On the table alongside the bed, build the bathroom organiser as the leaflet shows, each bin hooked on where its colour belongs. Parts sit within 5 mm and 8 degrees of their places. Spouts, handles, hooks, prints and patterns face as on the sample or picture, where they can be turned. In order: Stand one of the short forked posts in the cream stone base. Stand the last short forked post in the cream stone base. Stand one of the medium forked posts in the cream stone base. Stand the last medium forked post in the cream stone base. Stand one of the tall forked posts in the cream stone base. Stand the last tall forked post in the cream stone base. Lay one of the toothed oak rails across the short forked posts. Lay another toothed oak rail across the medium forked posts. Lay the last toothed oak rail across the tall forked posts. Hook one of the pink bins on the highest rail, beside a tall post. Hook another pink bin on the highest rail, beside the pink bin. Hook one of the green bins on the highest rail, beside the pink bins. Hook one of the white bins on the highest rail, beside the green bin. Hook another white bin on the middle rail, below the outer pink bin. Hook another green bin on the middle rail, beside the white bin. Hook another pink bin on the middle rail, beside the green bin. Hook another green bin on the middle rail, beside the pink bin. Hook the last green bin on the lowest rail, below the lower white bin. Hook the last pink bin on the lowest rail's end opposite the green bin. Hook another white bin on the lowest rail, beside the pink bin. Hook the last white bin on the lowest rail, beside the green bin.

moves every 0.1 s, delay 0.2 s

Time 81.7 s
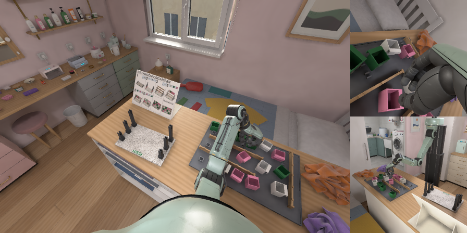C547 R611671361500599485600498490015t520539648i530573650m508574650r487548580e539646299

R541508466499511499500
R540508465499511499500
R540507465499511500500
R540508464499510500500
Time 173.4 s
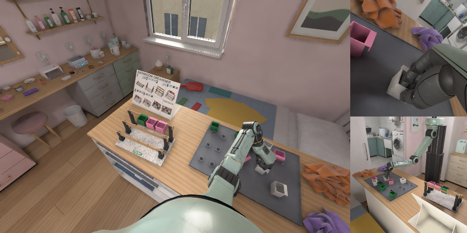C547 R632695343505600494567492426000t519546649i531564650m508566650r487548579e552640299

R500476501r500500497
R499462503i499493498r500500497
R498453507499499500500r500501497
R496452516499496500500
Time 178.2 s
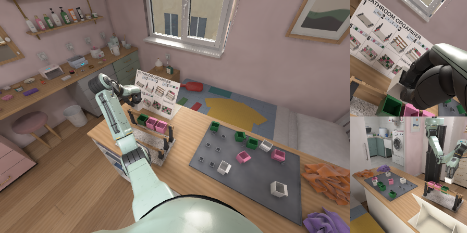C547 R443634404504600508552491585000t520548648i531564650m508566649r487552567e467628312

R489541510500499501500
R496529508
R500516503
R501506500
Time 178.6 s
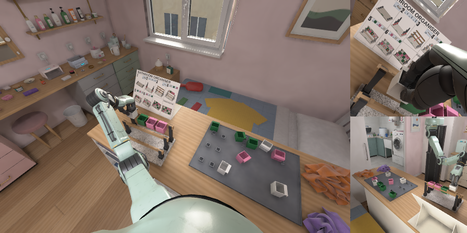C547 R433652405504600507548492587000t520548648i531564650m508566649r487552567e465632308

hold
hold
R501500501
hold
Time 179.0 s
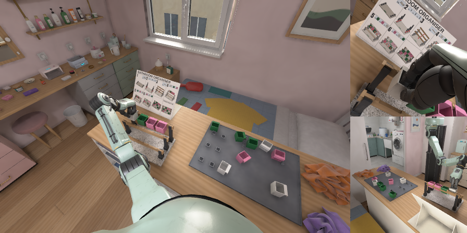C547 R433656406504600507548492587000t520548648i531564650m508566649r487552567e466633307

hold
R501502500502499499500
R502505502504499499500
R503507503504499499500
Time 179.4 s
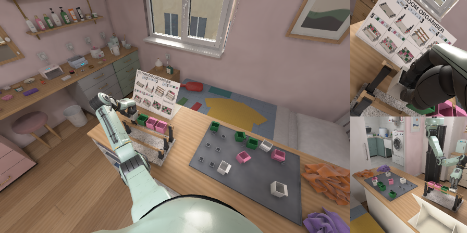C547 R433656406504600507548492587000t520548648i531564650m508566649r487552567e466633307

R503507504503499499500
R502507503
R501507501501500500500
R500508500
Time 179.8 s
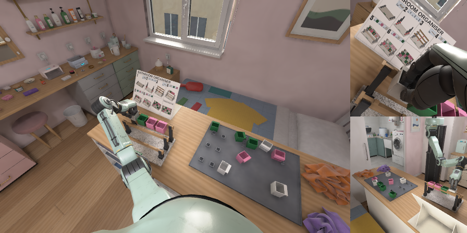C547 R434659408505599512546487588000t520548648i531564650m508565649r487552567e468635305

R500508499
R500507499t501512496i498493497
R499505499
R499502499
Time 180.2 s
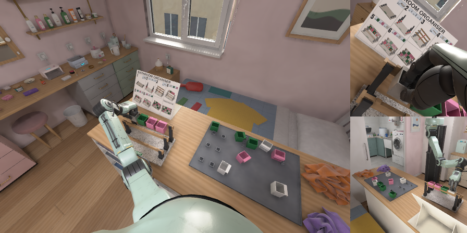C547 R434662408505599513546486588000t520548648i531564650m508565649r487552567e468637304

R500500499
hold
hold
Rt501509497i499495498m499496498
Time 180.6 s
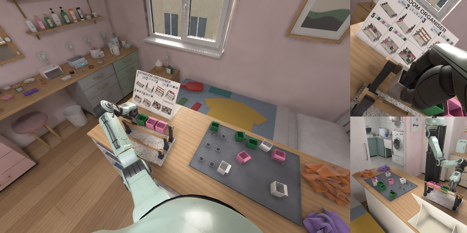C547 R434664407505599513546486588000t519548648i531564650m508565649r487552567e468637304

Rt500503499i500498499m500499499
Rt500499500i500501500m500501500
hold
Rt500499500i500501500m500501500
Ri500501500m500501500
Rt500497500i500503500m500503500
Rt500494500i500506500m500505500r500498503
Rt500495500m500504500r500497507
Rr500497508
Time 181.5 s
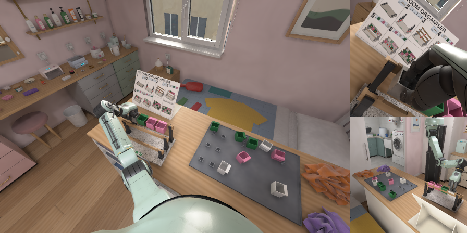C547 R434664407505599513546486588004t519545648i531567650m508568650r487552567e468637304

R500499500r500499507
R500490500m500501500r500500505
R502479498r500500504
R507469491
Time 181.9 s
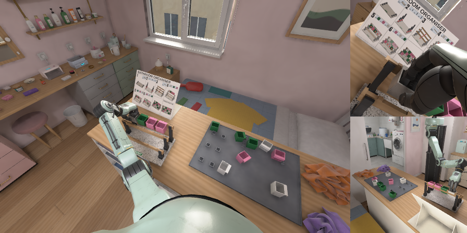C547 R434664407505599513546486588013t519540648i531572650m508572649r487549576e468637304

R514462484500502500500
R526464481500504500500
R538472482499506500500
R547483486499508499500
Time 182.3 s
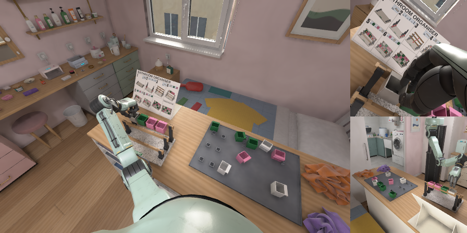C547 R437651404505599514547485587013t519540648i531572650m508572649r487549580e468637304

R552491490499510499500
R553499491499511500500
R554502491499511500500
R554505490499511499500
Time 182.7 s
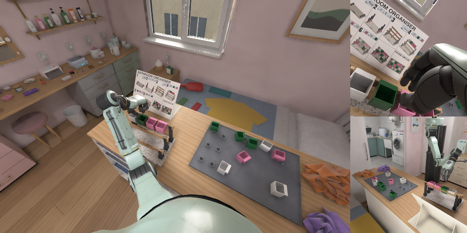C547 R456642397507599513557486581013t519540648i531572650m508573649r487549580e475641303

R554506490499511499500
R553507490499511500500
R553508489499511500500
R553508488499511499500
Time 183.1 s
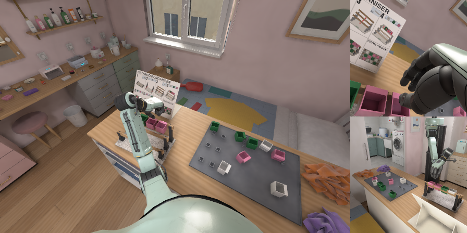C547 R480644393508599511569486571013t519540648i531572650m508573649r487549580e484646301

R552508487499511499500
R551509486499511500500
R551510486499510500500
R550510485499510499500
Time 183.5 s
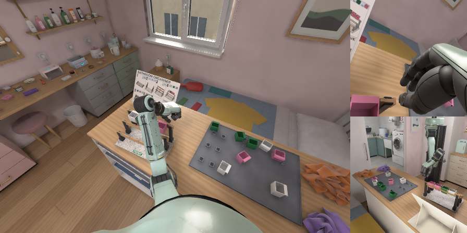C547 R503647388509599509580487559013t519540648i531572650m508573649r487549580e494650298

R550510484500511499500
R550510483500511500500
R550510482499511500500
R549510481499511500500
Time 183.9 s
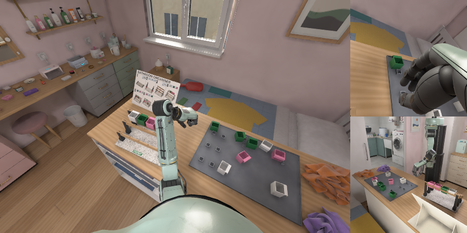C547 R525652381510599506588488546013t519540648i531572650m508573649r487549580e503654294

R548511480500510500500
R548511479500510499500
R548510478500511499500
R547511477499511500500
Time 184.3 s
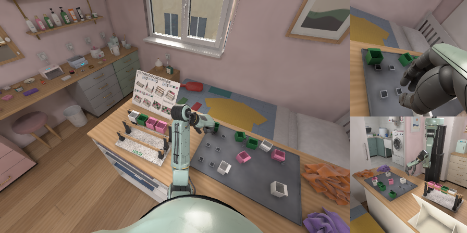C547 R547657372510599504595490531013t519540648i531572650m508573649r487549580e511657289

R547511477499511500500
R547511476500511499500
R546512475500510499500
R545512474500510500500
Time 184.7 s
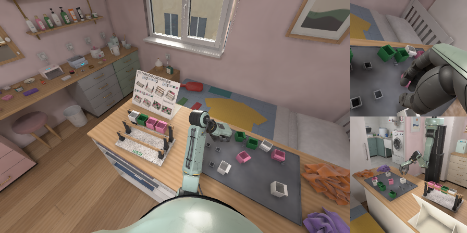C547 R569661362510600502598490515013t519540648i531572650m508573649r487549580e519658285

R545511473500511500500
R545511473499511499500
R544512472499510499500
R543512471500510500500
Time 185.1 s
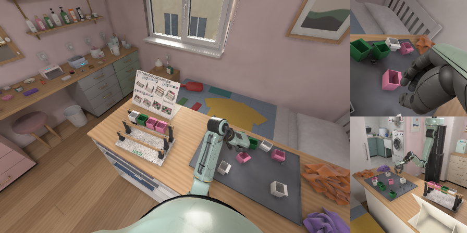C547 R589667351509600501600491499013t519540648i531572650m508573649r487549580e525659280

R542512470500511500500
R542512469500511499500
R542513468500511499500
R540513468500511500500
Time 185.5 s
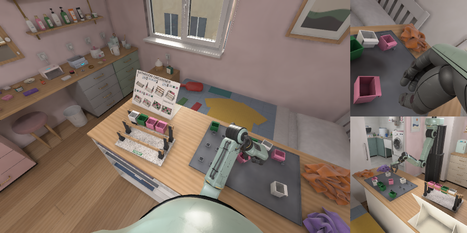C547 R608672338508600499598492483013t519540648i531572650m508573649r487549580e531659277

R539513467499511500500
R539513467499510499500
R536514469500510499500
R526514476500508499500
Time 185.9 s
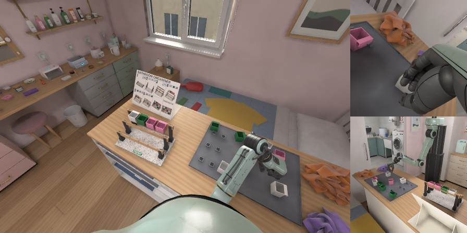C547 R626678323507600497594492467013t519540648i531572650m508573649r487549580e537659274

R517512484500505499500
R508507493
hold
hold
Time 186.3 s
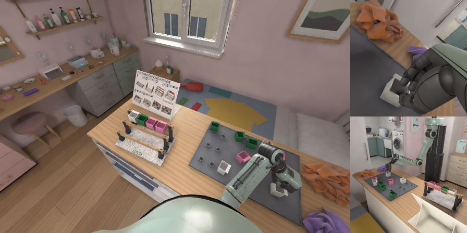C547 R638684312507600496589492456013t519540648i531572650m508573649r487549580e542658272

hold
R500509500
R500518500
R499521499
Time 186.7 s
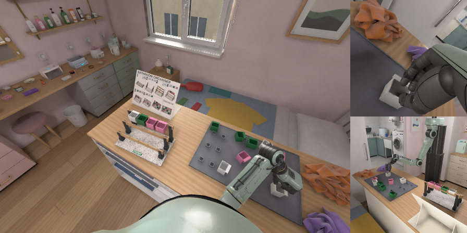C547 R639685311508600496589491456013t519540648i531572650m508573649r487549580e542658271

R499518500t500501500i499498500m500499500
R499514500t500504500i499495500m500496500
R500510500i500495500
R500505500t500504500i500494500m500495500
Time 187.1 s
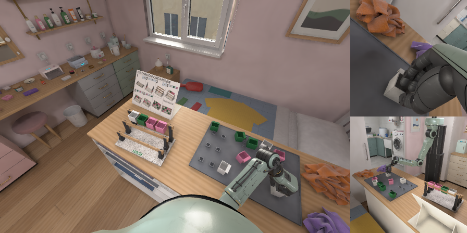C547 R639693311508600496589491456013t519540648i531572650m508572649r487549580e540659270

R500501500t500504500i500494500m500495500
Rt500504500i500495500m500495500
Rt500502500m500495500
Rt500504499i499497499m499499499
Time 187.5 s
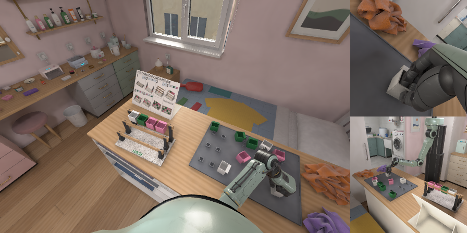C547 R639695311508600496589491456002t519545649i531565650m508567650r487549580e540659270

Rt501510497i498495498m499497498r500500497
R500499500t502515495i498493497m499496497r500500496
R498490499t502514495m500495497
R494479497t502514495i499492497m500493497r500500497
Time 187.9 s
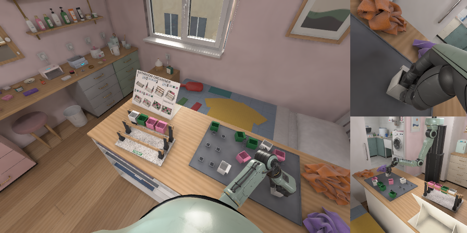C547 R639695311508600496589491456000t519546649i530563650m508565650r487549579e540659270

R483468493500499501500r500500497
R473462491r500500497
R465463495500497500500r500501497
R459466502499494500500r500501497
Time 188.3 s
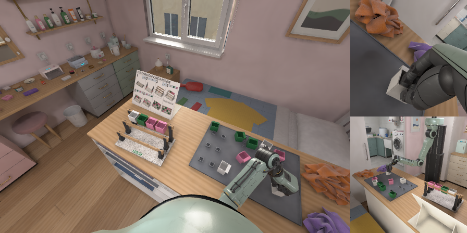C547 R635687310508600496590492456000t519547648i531563650m509565650r487549574e538660269

R455473509499491501500
R453479515500489501500r500501497
R451485518500488501500
R451488520499487501500
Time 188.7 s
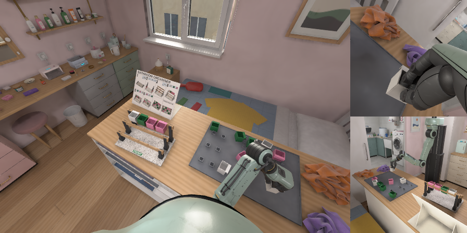C547 R618672310508600497593491464000t519547648i531563650m509565650r487550571e531662267

R450491522499486501500r500501498
R450493522500485501500
R450494521500485501500
R449495520500485501500
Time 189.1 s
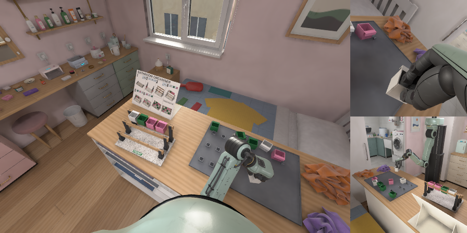C547 R597666319509600498598491483000t519547648i531563650m509565650r487551568e523664264

R449496520500485501500
R449497520500485501500
R449498519500484502500
R448498518500484502500
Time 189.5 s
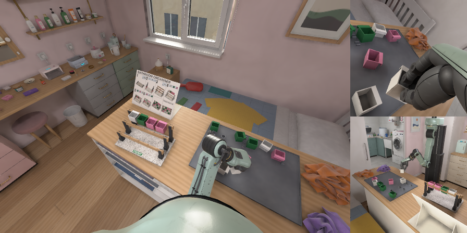C547 R575664328510600500599490505000t519547648i531563650m509565650r487551567e516665261

R448498517501484501500
R447499516501484501500
R447499515500484501500
R447499515500483501500
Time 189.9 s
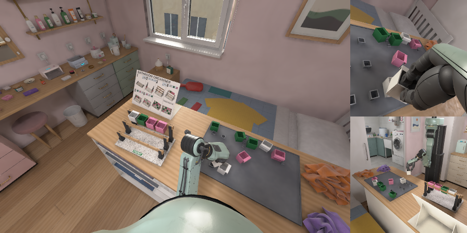C547 R552663336509600502595491528000t519547648i531563650m509565650r487551567e511666258

R447500515500483501500
R447500514500484502500
R447500513500484502500
R446500512500484501500
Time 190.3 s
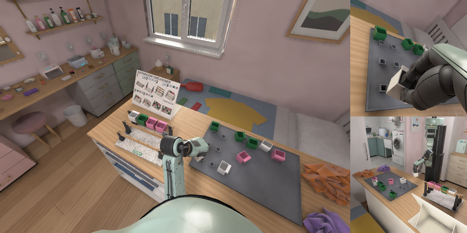C547 R529662342508600504586491551000t519547648i531563650m509565650r487551567e508666257

R446500513500483501500
R446500514500483501500
R447501514500484501500
R448501516500485501500
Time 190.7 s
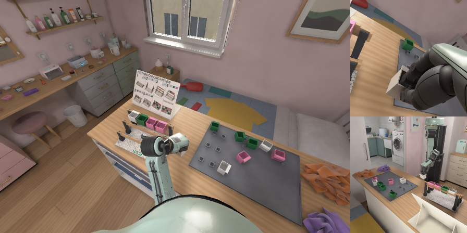C547 R506662348507600506571491570000t519547648i531562650m509565650r487551567e504665260

R450502522500487501500
R454503529500489501500
R467504534500493501500
R479505534501496501500
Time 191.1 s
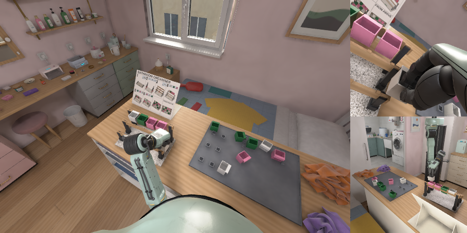C547 R483662355505600507554491584000t519547648i531562650m509565650r487551567e498664266

R490507522
R497509507
R500507500
hold
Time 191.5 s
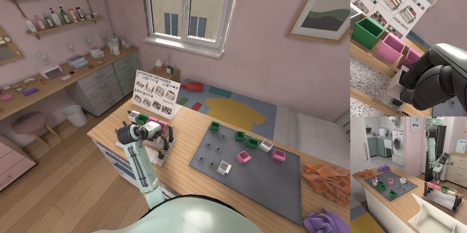C547 R473665367505600507548492587000t519547648i531562650m509565650r487551567e493661274

R500500501500500501500
R499500501
hold
R500500500
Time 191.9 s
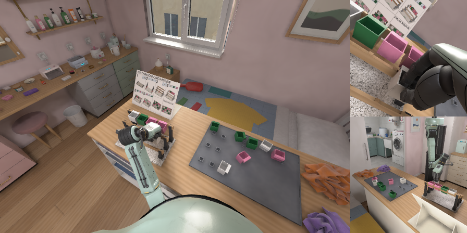C547 R473666368504600507548492587000t519547648i531562650m509565650r487551567e494661273

R502503501502501499500
R502506503503502499500
R502507504502502499500
R502507504501501499500
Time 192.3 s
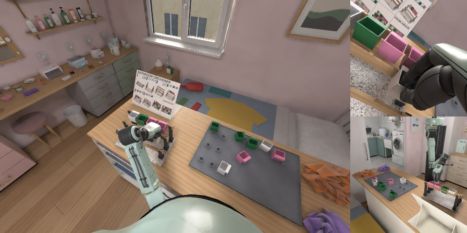C547 R473667368504600509549491587000t519547648i531562650m509565650r487551567e494662273

R502507503
R501507501
R500507500
R500508499501500500500t503514495
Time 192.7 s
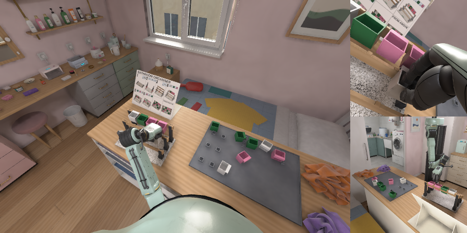C547 R474670370505599510550488586000t519546648i531562650m509565650r487551567e495662271

R500507499
R499504498
R499502499
hold
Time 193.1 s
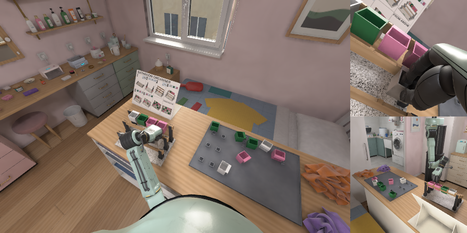C547 R474674370505599511550488586000t520546648i531562650m509565650r487551567e496663270

R500500500
hold
Rt502511497i498494498m499495498
Rt501504499i499498499m500498499
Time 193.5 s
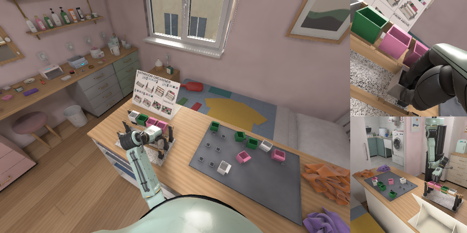C547 R474674369506599511550488586000t520546649i531563650m508565650r487551567e496663269

Rt500499500i500501500m500501500
hold
Rt500499500i500501500m500501500
Ri500501500m500501500
Rt500497500i500503500m500503500
Rt500494500i500507500m500506500r500499504
Ri500507500r500498506
Rt500498500r500499506
Rr500499507
